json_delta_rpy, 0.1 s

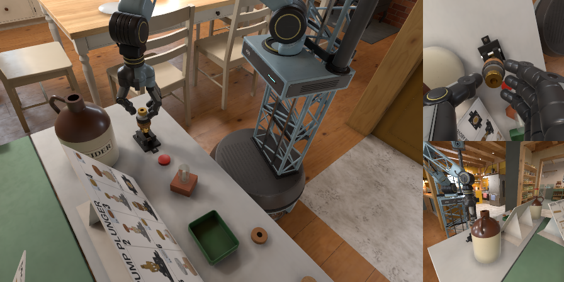R 651 100 167, 0 0 -100, -99 14 0, 39, tips 0 -31 176, 30 25 177, 0 30 179, -30 25 177. Camera 710 849 767, -29 -63 -72, -94 34 7

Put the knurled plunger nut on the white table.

{"arm": {"position": {"x": 0.9, "y": 0.1, "z": 0.0}, "rotation": {"roll": 0.0, "pitch": 0.0, "yaw": -9.9}, "grip": 0.26, "middle": {"middle_x": 0.0, "middle_y": -1.0, "middle_z": 0.0}}}
